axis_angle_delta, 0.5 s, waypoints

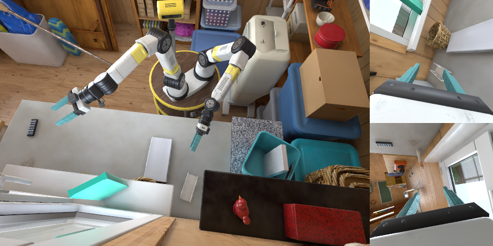R 124 -813 521, -17 -95 -27, 98 -18 0, 72. L 548 -373 230, 38 -82 -43, -39 29 -88, 72. Camera 762 -603 1310, -31 24 -92, 62 79 0

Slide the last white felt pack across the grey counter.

right position: 0.0 0.0 0.0; rotation: 0.96 -0.29 0.03 0.1
left position: -8.0 -11.6 -6.5; rotation: 0.57 -0.22 -0.79 32.4
